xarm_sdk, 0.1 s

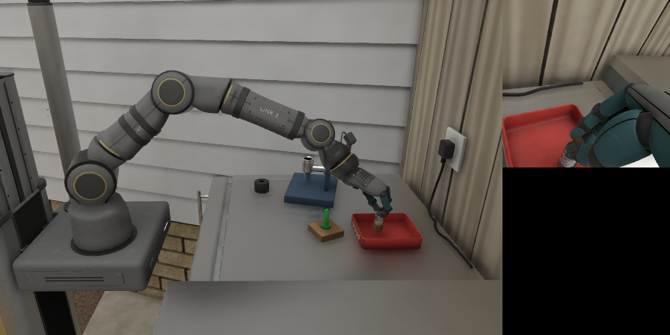R 692 -23 74, 36 23 -90, 61 -79 4, 4, tips 13 30 104, 18 47 106, 3 47 105. Base. Camera 423 -787 501, -2 92 -39, 100 1 -1
arm.set_servo_cartesian([692.3, -23.5, 73.7, 177.5, -25.3, 38.7])
arm.set_gripper_position(40)
arm.move_thumb(12.7, 30.2, 104.4)
arm.move_index(18.0, 46.6, 105.9)
arm.move_middle(3.4, 46.6, 104.5)
base.move(0.0, 0.0, 0.0)

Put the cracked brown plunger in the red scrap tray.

arm.set_servo_cartesian([691.8, -22.6, 60.7, 176.9, -26.5, 39.0])
arm.set_gripper_position(0)
arm.move_thumb(16.2, 41.3, 101.2)
arm.move_index(17.1, 37.7, 102.1)
arm.move_middle(4.1, 43.8, 103.5)
